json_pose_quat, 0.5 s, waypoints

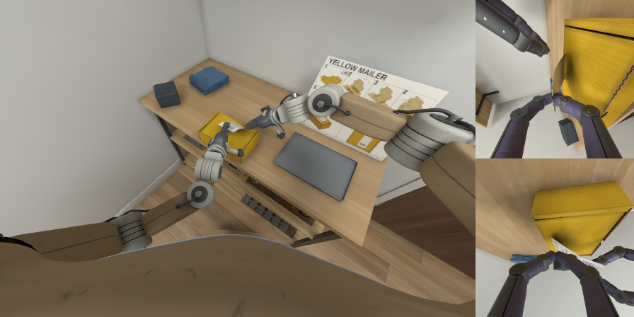R 556 -6 133, 43 54 -72, -78 63 0, 0, tips 0 -5 146, 0 7 146. L 519 84 136, 95 -9 -28, -27 15 -95, 0, tips 0 4 145, 0 -7 146. Base. Head 5 57. Camera 88 4 601, 53 5 -84, 8 -100 0
{"right": {"position": [0.556, -0.006, 0.133], "rotation": [0.338, -0.399, 0.837, 0.164], "gripper": 0.000, "thumb": [0.000, -0.005, 0.146], "index": [0.000, 0.007, 0.146]}, "left": {"position": [0.519, 0.084, 0.136], "rotation": [0.431, -0.500, 0.626, -0.415], "gripper": 0.000, "thumb": [0.000, 0.004, 0.145], "index": [0.000, -0.007, 0.146]}, "base": [0.000, 0.000, 0.000], "head": [0.085, 1.001]}

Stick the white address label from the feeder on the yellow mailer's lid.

{"right": {"position": [0.572, 0.037, 0.122], "thumb": [0.000, -0.002, 0.145], "index": [0.000, 0.002, 0.145]}, "left": {"position": [0.516, 0.089, 0.108], "rotation": [0.390, -0.515, 0.686, -0.336], "thumb": [0.000, -0.015, 0.134], "index": [0.000, 0.022, 0.128]}}
